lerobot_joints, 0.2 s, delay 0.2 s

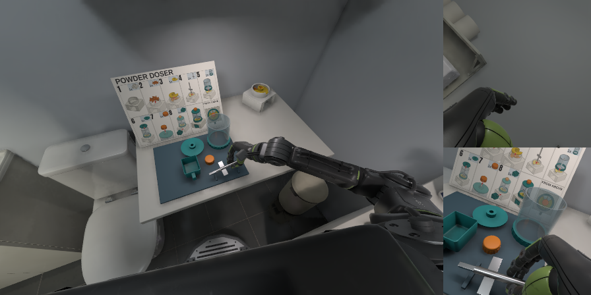R joints 29 51 -53 126 34 -59 61, 403 -110 888, -5 35 -94, 98 18 1, 7, tips 15 34 124, 23 55 126, 7 56 125, -10 41 58, -21 40 53. L joints -1 45 74 114 88 -55 58, 327 547 1349, 82 -55 17, -48 -81 -33, 96, tips 15 12 123, 21 -106 124, 4 -106 125, -13 -107 122, -28 -104 102. Torso joints 462. Base. Head -10 53. Camera 93 -12 1422, 59 -11 -80, -18 -98 0
{"right_j1.pos": 29.1, "right_j2.pos": 51.4, "right_j3.pos": -53.0, "right_j4.pos": 126.0, "right_j5.pos": 34.0, "right_j6.pos": -58.7, "right_j7.pos": 61.5, "right_grip.pos": 7, "right_thumb_x.pos": 15.1, "right_thumb_y.pos": 34.0, "right_thumb_z.pos": 123.9, "right_index_x.pos": 23.4, "right_index_y.pos": 55.2, "right_index_z.pos": 125.7, "right_middle_x.pos": 6.9, "right_middle_y.pos": 56.0, "right_middle_z.pos": 125.0, "right_ring_x.pos": -9.6, "right_ring_y.pos": 40.8, "right_ring_z.pos": 57.9, "right_little_x.pos": -21.4, "right_little_y.pos": 40.1, "right_little_z.pos": 52.7, "left_j1.pos": -0.8, "left_j2.pos": 45.2, "left_j3.pos": 73.9, "left_j4.pos": 114.3, "left_j5.pos": 88.4, "left_j6.pos": -55.2, "left_j7.pos": 57.6, "left_grip.pos": 100, "left_thumb_x.pos": 15.0, "left_thumb_y.pos": 12.0, "left_thumb_z.pos": 123.1, "left_index_x.pos": 21.1, "left_index_y.pos": -105.6, "left_index_z.pos": 124.2, "left_middle_x.pos": 4.0, "left_middle_y.pos": -106.2, "left_middle_z.pos": 125.3, "left_ring_x.pos": -12.6, "left_ring_y.pos": -106.9, "left_ring_z.pos": 121.5, "left_little_x.pos": -28.1, "left_little_y.pos": -104.4, "left_little_z.pos": 102.2, "t1.pos": 461.7, "forward.pos": 0.0, "left.pos": 0.0, "turn_left.pos": 0.0, "pan.pos": -10.3, "tilt.pos": 53.3}

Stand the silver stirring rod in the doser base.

{"right_j1.pos": 45.6, "right_j2.pos": 52.8, "right_j3.pos": -56.0, "right_j4.pos": 130.9, "right_j5.pos": 32.8, "right_j6.pos": -81.9, "right_j7.pos": 48.7, "right_grip.pos": 0, "right_thumb_x.pos": 16.9, "right_thumb_y.pos": 46.3, "right_thumb_z.pos": 119.8, "right_index_x.pos": 22.0, "right_index_y.pos": 48.4, "right_index_z.pos": 123.3, "right_middle_x.pos": 6.3, "right_middle_y.pos": 50.1, "right_middle_z.pos": 122.2, "right_ring_x.pos": -10.6, "right_ring_y.pos": 41.9, "right_ring_z.pos": 55.9, "right_little_x.pos": -21.1, "right_little_y.pos": 40.2, "right_little_z.pos": 52.5, "left_j1.pos": -0.8, "left_j2.pos": 45.2, "left_j3.pos": 73.9, "left_j4.pos": 114.3, "left_j5.pos": 88.4, "left_j6.pos": -55.3, "left_j7.pos": 57.6, "left_grip.pos": 100, "left_thumb_x.pos": 15.0, "left_thumb_y.pos": 11.9, "left_thumb_z.pos": 123.1, "left_index_x.pos": 21.1, "left_index_y.pos": -105.6, "left_index_z.pos": 124.2, "left_middle_x.pos": 4.0, "left_middle_y.pos": -106.2, "left_middle_z.pos": 125.3, "left_ring_x.pos": -12.6, "left_ring_y.pos": -106.9, "left_ring_z.pos": 121.5, "left_little_x.pos": -28.2, "left_little_y.pos": -104.4, "left_little_z.pos": 102.2, "t1.pos": 461.5, "forward.pos": -0.1, "left.pos": 0.0, "turn_left.pos": 0.0, "pan.pos": -10.3, "tilt.pos": 53.3}
